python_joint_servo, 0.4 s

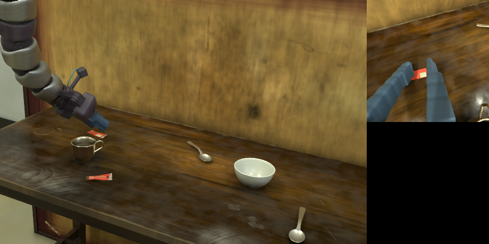R joints -68 23 21 25 18 -15 151, 546 464 41, 69 31 -66, 50 -86 11, 36. Torso joints 206. Camera 306 -834 592, 34 86 -37, 94 -34 6
arm.servo_j([-1.183, 0.394, 0.359, 0.442, 0.307, -0.268, 2.634])
arm.gripper.move(0.036)
torso.move(0.206)

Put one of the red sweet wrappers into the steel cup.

arm.servo_j([-1.198, 0.405, 0.360, 0.433, 0.299, -0.263, 2.658])
